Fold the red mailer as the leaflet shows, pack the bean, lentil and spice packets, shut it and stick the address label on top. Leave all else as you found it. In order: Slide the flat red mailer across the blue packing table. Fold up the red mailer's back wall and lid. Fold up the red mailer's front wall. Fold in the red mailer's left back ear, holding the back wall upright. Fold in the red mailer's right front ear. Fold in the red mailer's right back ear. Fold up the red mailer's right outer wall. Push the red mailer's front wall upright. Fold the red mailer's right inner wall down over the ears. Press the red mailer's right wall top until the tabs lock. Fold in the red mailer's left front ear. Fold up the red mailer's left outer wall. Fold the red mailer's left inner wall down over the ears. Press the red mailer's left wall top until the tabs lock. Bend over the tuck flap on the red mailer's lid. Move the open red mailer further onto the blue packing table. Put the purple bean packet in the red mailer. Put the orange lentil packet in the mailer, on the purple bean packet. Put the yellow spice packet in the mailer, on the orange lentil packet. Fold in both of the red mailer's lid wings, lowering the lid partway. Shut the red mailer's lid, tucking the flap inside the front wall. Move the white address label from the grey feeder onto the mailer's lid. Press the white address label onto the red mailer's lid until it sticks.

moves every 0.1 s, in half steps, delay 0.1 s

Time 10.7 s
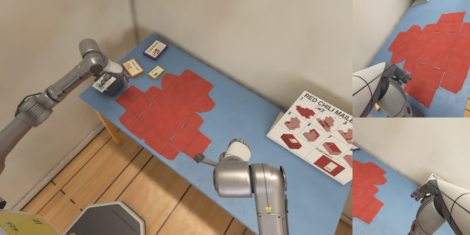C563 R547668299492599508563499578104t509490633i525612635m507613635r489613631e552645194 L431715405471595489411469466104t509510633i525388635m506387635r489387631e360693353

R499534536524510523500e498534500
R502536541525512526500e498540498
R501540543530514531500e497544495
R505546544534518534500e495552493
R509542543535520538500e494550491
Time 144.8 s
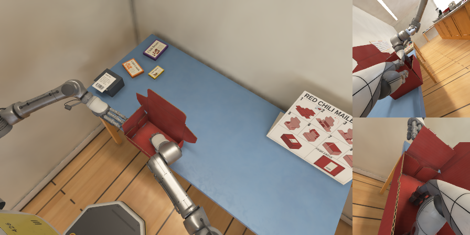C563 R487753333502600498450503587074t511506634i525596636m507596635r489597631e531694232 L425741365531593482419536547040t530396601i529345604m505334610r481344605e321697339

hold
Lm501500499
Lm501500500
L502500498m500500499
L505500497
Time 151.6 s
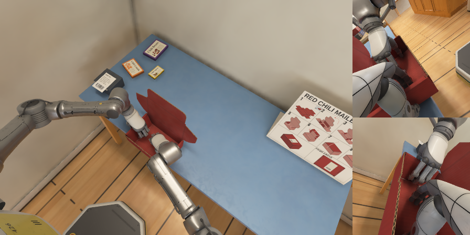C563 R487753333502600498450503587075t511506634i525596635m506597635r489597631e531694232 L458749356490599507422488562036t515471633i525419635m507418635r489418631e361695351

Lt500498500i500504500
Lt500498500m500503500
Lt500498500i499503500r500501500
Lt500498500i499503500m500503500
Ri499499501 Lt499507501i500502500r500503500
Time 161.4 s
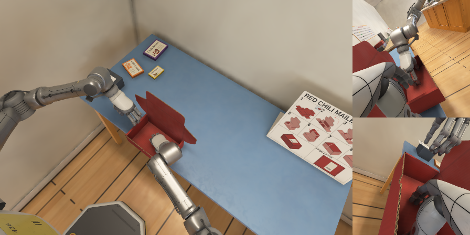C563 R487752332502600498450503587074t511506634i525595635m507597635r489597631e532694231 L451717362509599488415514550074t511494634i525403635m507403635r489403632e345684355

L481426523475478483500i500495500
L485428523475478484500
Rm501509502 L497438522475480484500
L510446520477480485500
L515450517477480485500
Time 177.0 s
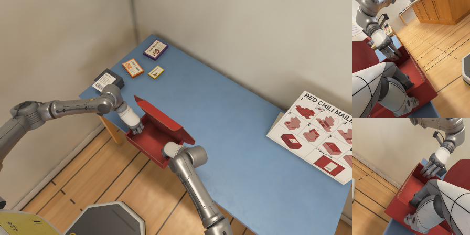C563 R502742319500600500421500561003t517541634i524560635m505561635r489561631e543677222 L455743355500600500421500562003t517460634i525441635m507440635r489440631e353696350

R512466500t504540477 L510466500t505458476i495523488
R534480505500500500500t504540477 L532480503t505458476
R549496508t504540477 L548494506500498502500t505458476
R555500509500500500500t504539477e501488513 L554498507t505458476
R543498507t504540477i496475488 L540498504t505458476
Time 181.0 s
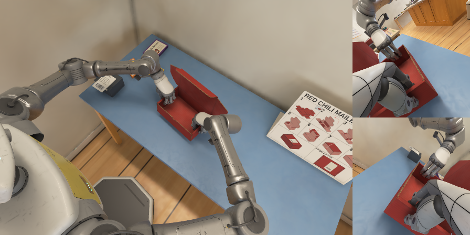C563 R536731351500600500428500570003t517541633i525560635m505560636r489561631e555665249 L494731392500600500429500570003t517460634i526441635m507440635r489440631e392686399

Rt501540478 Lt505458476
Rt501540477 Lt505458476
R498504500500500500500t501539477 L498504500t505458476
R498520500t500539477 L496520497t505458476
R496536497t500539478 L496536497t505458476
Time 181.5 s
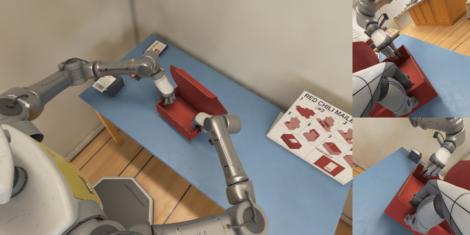C563 R536732350499600500428500569003t517540633i524560636m505560636r489560631e554666249 L494733391500600500429500570003t517460634i526441635m507440635r489440631e392687399

R497544495500502498500t500540478 L496542497t505458476m498514493
R498540498t500540478 L496540497t505458476
R498528498t500540478 L496528497t505458476
R498516498t500540478i497476488 L496516499t505458476
R498510498t500540478 L496510499t505458476
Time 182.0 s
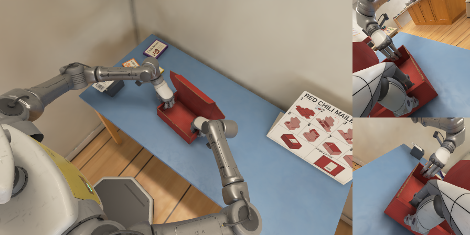C563 R536742350499600500428500570003t517540633i524559635m505560635r489560631e552671250 L494742391500600500429500570003t517460634i526441635m506440635r489440631e392691396

R498508498t500540478 L498508500t505458476
R498504498t500540478 L498504498t505458476
Rt499540478 Lt505458476r500506498
Rt499540478 Lt505458476
Rt499540478 L498498500t505458476
Rt498529486i498483492m500491496r500495498 Lt503469486i496517492m500510496r500504498
Rt499509497i499495498m500497499r500499499 Lt501490497i499505498m500503499r500501499
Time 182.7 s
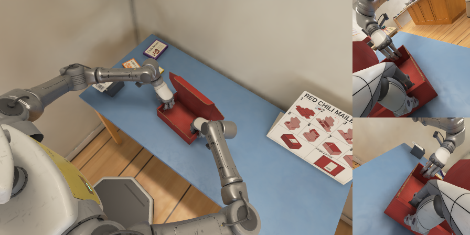C563 R535743350500600500428500570003t517540633i524559635m505560635r489560631e552672250 L494743391500600500429500570003t517460634i526441635m506440635r489440631e392691396

Rt500499500i499500500m500501500r500501500 Lt500501500i500499500m500499500r500499500
Ri499501500
Ri499501500m500501500r500501500 L498498500t500501500r500499500
Rt500500499i500501500m500501500r500501500 Li500500499m500500499r500499500
Rt500498500i499503500m500503500r500504500 Lt500503499i500497499m500497499r500497500
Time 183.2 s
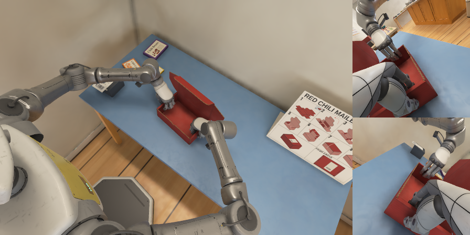C563 R536743350500600500429500570008t516538634i524562636m505562636r488562631e552672250 L494743391500600500429500570008t516462634i526438635m506438636r489438632e392691396

Rt499493500i500508499m500508499r500508500 Lt499506499i500493499m500492499r500493500
Rt498491501i500512499m500510500r500511500 Lt499509500i500488500m500488500r500490500
Rt498490501i501511500m501510500r500511501 Lt498509501i499488501m500489501r500489500
Rt499494500r500506501 Li499493501
Ri500502500 Lm501498500
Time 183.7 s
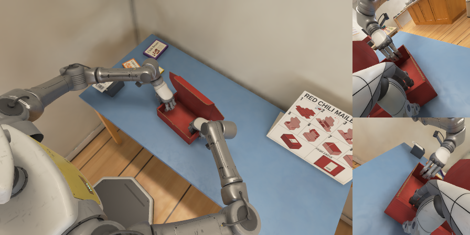C563 R536743350500600500429500570031t515527634i525575635m506574636r488575631e552672250 L494743391500600500429500570031t515473634i525425635m506425636r489425632e392691396

Lt500501500
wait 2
R498498500
L498498500
hold
R496492499 L496494499
R496476499 L496476499
R498460500 L498460498
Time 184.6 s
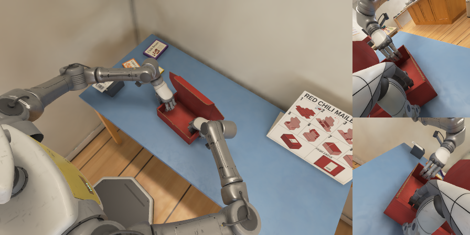C563 R535741350500600500429500570032t515526634i524575635m506575636r488575632e552671250 L493741391500600500429500570032t515473634i525425635m507425635r489424632e392691397

R500452498 L498452498
R498452498 L498452498
R498452498e508474500 L498452500
R498456500e507474504 L493456505500496500500
R498474500 L467472520498484498500
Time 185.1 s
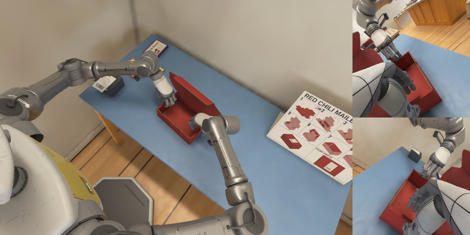C563 R536729350500600500429500570032t515526634i524575635m506575636r488575632e555664248 L493729392500600500428500569032t515473634i525425635m507425635r489424632e391686400

L442490535498470498500
R496496499 L430498543498464498500
L430498543499464496500
L432498541499466496500
L432498541498466498500
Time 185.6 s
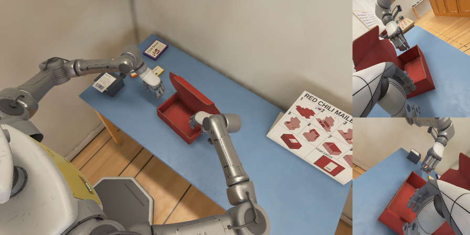C563 R535728350500600500429500570032t515526634i524575635m506575636r488575632e555663248 L476727402503600500410503544032t515473634i525425635m507425635r489424632e368687399

L432498543498464498500
L432498543498464498500
L432498541498464498500
L432498541498464498500
L432498541498464498500
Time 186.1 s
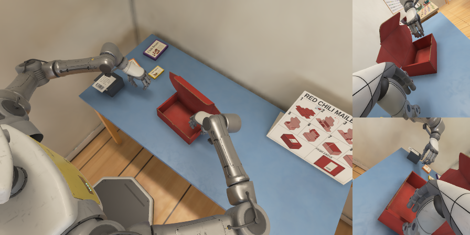C563 R535728350500600500429500570032t515526634i524575635m506575636r488575632e555664249 L458727414506600499401506511032t515473634i525425635m507425635r489424632e346685394

L434498541500466498500
L434498541500466498500
L432498541498464498500
L433498539498464498500
L433496539500464498500
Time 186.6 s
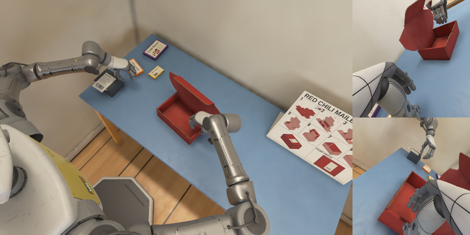C563 R535728350500600500429500570032t515526634i524575635m506575636r488575632e555664249 L439727426509600500403509478032t515473634i525425635m507425635r489424632e329683387

L435496539500464498500
L435498539500466498500e466510468
L434498541500466498500
L434498541500464498500
L434496541498464498500
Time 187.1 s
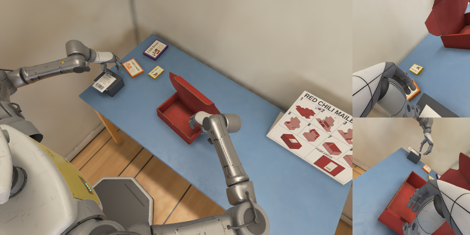C563 R535728350500600500429500570032t515526634i524575635m506575636r488575632e555664249 L421726437511599503416511447032t515473634i525425635m507425635r489424632e318684377

L433496539498464498500
L433498539500464498500
L435498539500464500500
L434498541500464500500
L441498537500466498500
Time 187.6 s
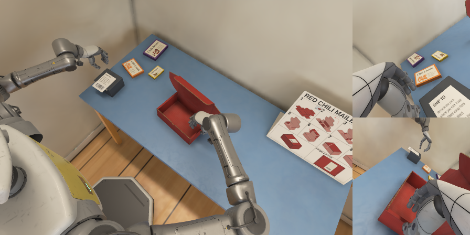C563 R535728350500600500429500570032t515526634i524575635m506575636r488575632e555664249 L403726449512599505439512422032t515473634i525425635m507425635r489424632e313687370

L465498519500480500500
hold
L500498498
hold
hold
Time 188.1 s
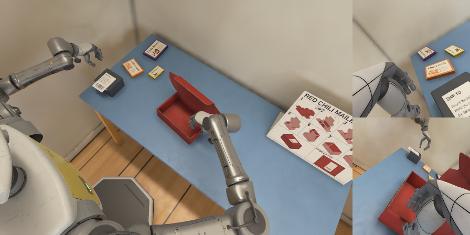C563 R535728350500600500429500570032t515526634i524575635m506575636r488575632e555664249 L398726452512599506446512417032t515473634i525425635m507425635r489424632e313688368

hold
L501496496
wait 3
B501501496
B502502486
B504504472
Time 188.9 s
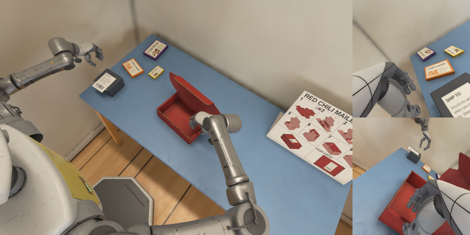C563 R537728349500600500430500571032t515526634i524575635m506575636r488575632e555664247 L402726452512599506444512418032t515473634i525425635m507425635r489424632e315688371

L503498496 B507506459
B509508448
B510510438
B511511431
B512511427
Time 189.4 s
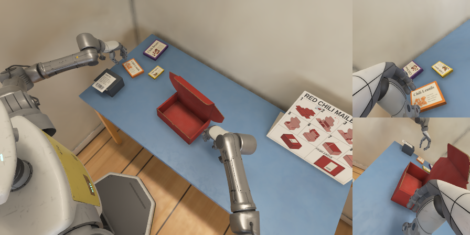C563 R553728327500600500446500584032t515526634i524575635m506575636r488575632e549664223 L442726456513599503429512431032t515473634i525425635m507425635r489424632e340688394

B512511426
B512511427
B511510432
B510509439
B508508449
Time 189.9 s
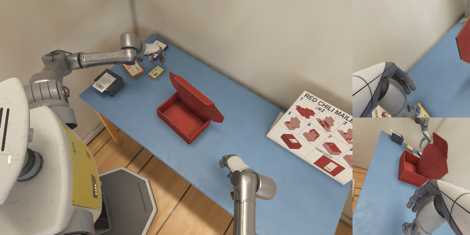C563 R566728295500600500470500595032t515526634i524575635m506575636r488575632e536664195 L492726448513599500413512452032t515473634i525425635m507425635r489424632e377688415

B506506460
B504504473
B502502487
hold
hold
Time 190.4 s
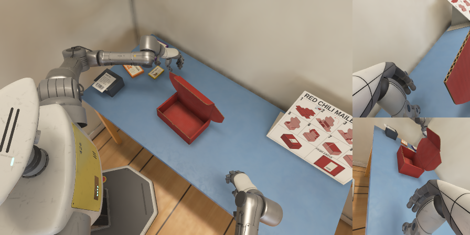C563 R568728283500600500478500598032t515526634i524575635m506575636r488575632e530664187 L508726443513599499409512459032t515473634i525425635m507425635r489424632e391688419

L489498514498484498500
L484500529497468495500
L480500537497464495500
L480500537499462496500
L478500536499462496500
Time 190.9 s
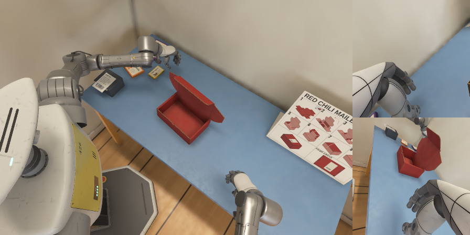C563 R568728284500600500478500598032t515526634i524575635m506575636r488575632e530664187 L504726450517599500423513438032t515473634i525425635m507425635r489424632e390695415

L479500534499462496500
L480500535499462496500
L480500535499462496500
L480500537499462496500
L480498537499464496500
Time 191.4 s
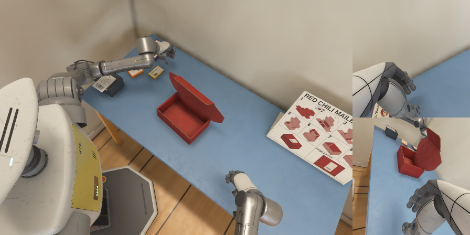C563 R568728284500600500478500598032t515526634i524575635m506575636r488575632e530664187 L499727461521598504450514415032t515473634i525425635m507425635r489424632e393703409

L480500535499462496500
L480500535499462496500
L480498535499462496500
L480498535499462496500
L480500535499462496500
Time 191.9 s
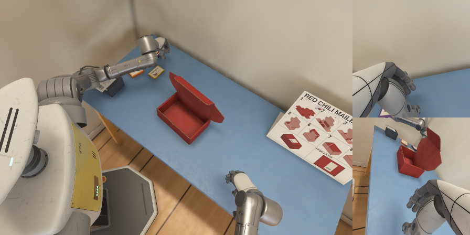C563 R568728284500600500478500598032t515526634i524575635m506575636r488575632e530664187 L494727471523597509483513402032t515473634i525425635m507425635r489424632e400708405

L480500537497462495500e531508498
L480500537497464495500
L480498535499464496500
L480498535499462496500
L480500535499462496500
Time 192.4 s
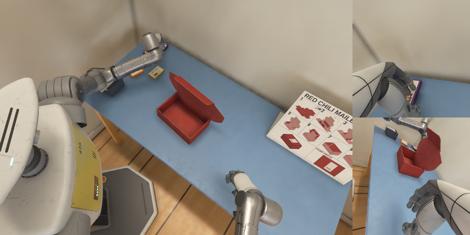C563 R568728284500600500478500598032t515526634i524575635m506575636r488575632e530664187 L488728481523596515518510402032t515473634i525425635m507425635r489424632e409710405

L480500535499462496500
L480498535499462496500
L480498535499462496500
L482498535499462496500e545486511
L482498535497462495500
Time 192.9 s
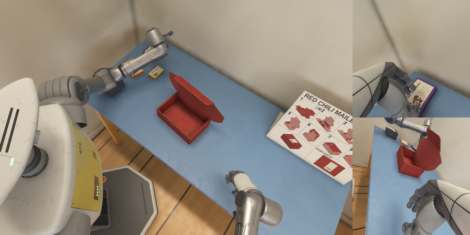C563 R568728284500600500478500598032t515526634i524575635m506575636r488575632e530664187 L483729492522595520551506414032t515473634i525425635m507425635r489424632e419710406

L480498537497462495500
L480500535499464496500
L480498535499464496500
L480498535499462496500
L483498533498464498500
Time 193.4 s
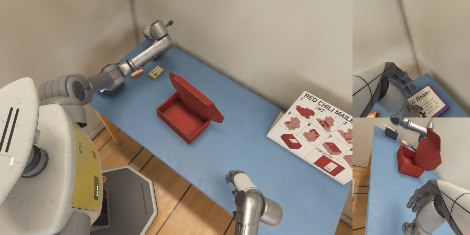C563 R568728284500600500478500598032t515526634i524575635m506575636r488575632e530664187 L478729502519595525578501437032t515473634i525425635m507425635r489424632e431704409

L490498518498478498500
L495496505
hold
hold
hold
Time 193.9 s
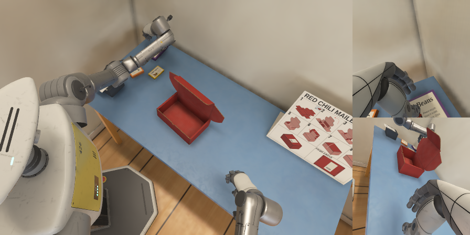C563 R568728283500600500478500598032t515526634i524575635m506575636r488575632e530663187 L477729505517595526584500445032t515473634i525425635m507425635r489424632e435702411

hold
hold
L500496498
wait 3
Lt500502500i500497500
Lt497517502i501479499m500488500r500495500
Lt494539498i501459493m500464496r500482500
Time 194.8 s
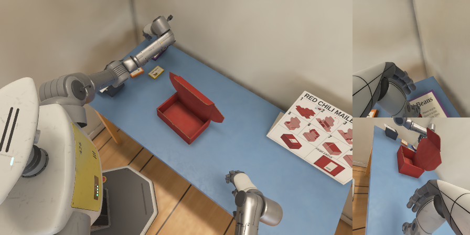C563 R568728284500600500478500598032t515526634i524575635m506575636r488575632e530664187 L477729505517595526584500445040t514477635i525419636m507423635r489423632e435702411

Lt493553488i500445482m500445485r500454491
Lt494546481i499455478m500448478r500446483
Lt497530481r500455479
Li500489491m500485489
Li500496497r500490492
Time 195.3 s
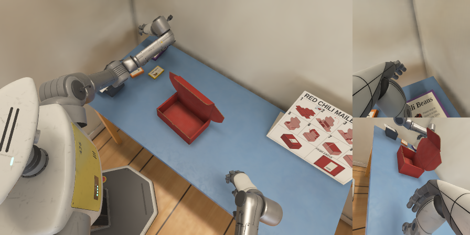C563 R568728284500600500478500598032t515526634i524575635m506575636r488575632e530664187 L477729505517595526584500445104t506537616i525360613m507360614r489361612e435702411

Lr500496496
L500512498t500495503i500503503m500504504r500504504
L500538500t501493507i500507507m500508508r500509509
L500558500t501489509i500510509m500511510r500512511
L500564500t501488508i500511509m500511509r500511509
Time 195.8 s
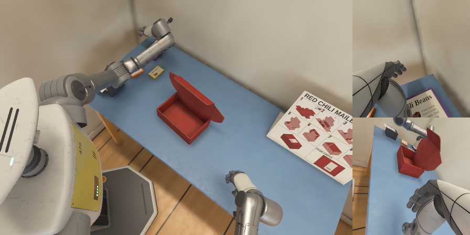C563 R568728284500600500478500598032t515526634i524575635m506575636r488575632e530664187 L477737506517595526584500445104t506531622i525364618m507365620r489366618e436703409

L500554500t501489506i500511509m500511509r500511508
L498536498t501491504i500511509m500510508r500505504
L498524498t499495504i500502501m500501500
L498522498t499509496i500501500m500501500r500501501e502500500
L499524496t499507497i500502501m500502501r500503502
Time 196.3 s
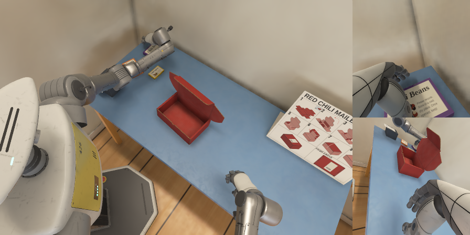C563 R568728284500600500478500598032t515526634i524575635m506575636r488575632e530664187 L478748506517595526584500445104t507521629i525375626m507375627r489375624e437705408

L496524497t500501498
L498516498t501492502
L498506498t499486505i500508503m500505501
Lt500501499i500501500m500500501
Lt500501499i500499500
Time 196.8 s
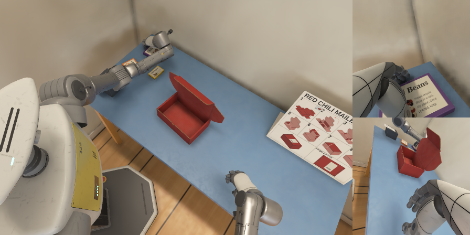C563 R568728284500600500478500598032t515526634i524575635m506575636r488575632e530664187 L477753506517595526584500445104t508516629i525382630m507380630r489378626e437705407

Lt499494501i500502501m500501500
Lt500502499i500498500m500502501r500502501
Lt500500501i500502502m500505503r500505503
Lt500499502i500502502
Li500506503m500505503r499505503
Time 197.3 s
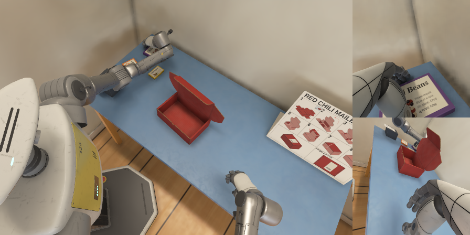C563 R568728284500600500478500598032t515526634i524575635m506575636r488575632e530664187 L477753506517595526584500445104t508518629i525381631m507383633r489382629e437705407

Lt501494503i500506503m500505502r499505503
Lt501494503i500505503m500505502r500505502
Li500504502m500505501r500506501
Lt501495501i500505501m500504500r500506500
Lt500499500i500505501m500505500
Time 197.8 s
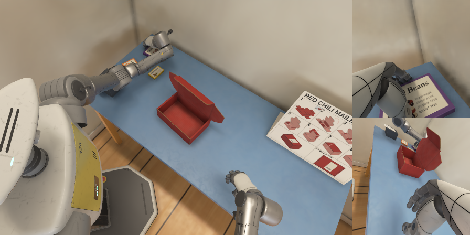C563 R568728284500600500478500598032t515526634i524575635m506575636r488575632e530664187 L477752506517595526584500445104t509511633i525390636m507390635r489389631e437705407

Li500502500m500505500r500506500
Lt500502499i500495498m500505500r500507501
Lt500501500m500505500r500507501
Lm500505500r500507501
Lt500499500i500496499m500501500r499503500
Lt500492502i501500500m500502500
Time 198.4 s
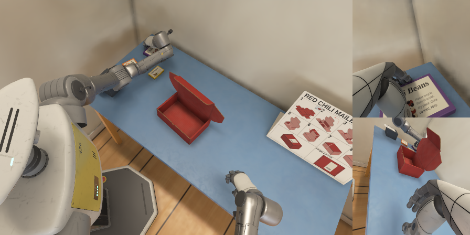C563 R568728284500600500478500598032t515526634i524575635m506575636r488575632e530664187 L477752506517595526584500445102t508513632i524392636m507397635r489396631e437705407

Lt500485503i500504501m500504500
Lt500482503i500508502m500506500
Lt499485502m500507500r500505501
Lt499482504i500508501m500512500r500506501
Lt499483504
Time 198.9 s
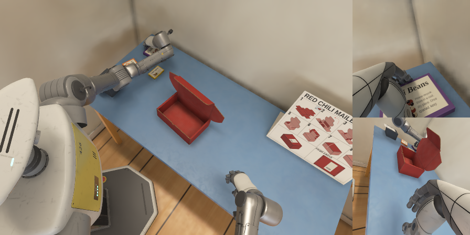C563 R568728283500600500478500598032t515526634i524575635m506575636r488575632e530664187 L477752506517595526584500445097t509508633i525394637m507396635r489395631e437705407

Lt499482504
Lt499480504i499505501m500510500r500504501
Lt499480504
Lt499480504
Lt499480504r500504500
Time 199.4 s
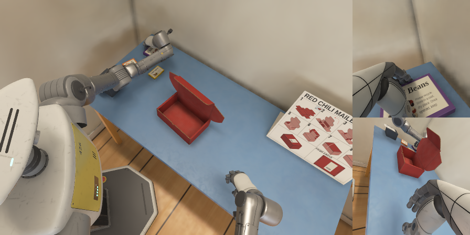C563 R568728283500600500478500598032t515526634i524575635m506575636r488575632e530664187 L477752506517595526584500445097t509509633i525395637m507396635r489396631e437705407

Lt499481504
L498490498t499481503
L498472498t499481504
L500446498t498481504
L498422498t498481503r500505501
L498410498t498481504
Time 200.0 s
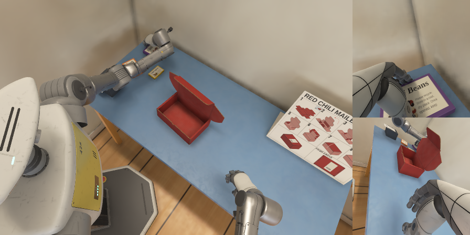C563 R568728284500600500478500598032t515526634i524575635m506575636r488575632e530664187 L478745506517595526584500445098t509510633i524396637m507396635r489396631e436704409

L498410498t498481504i500506501
L494430478500508500500t498481503r500504500
L485462446500522500500t498481504r500503500e444528486
L479484422500534500500t498481503
L475490413500536500500t497481503r500504501
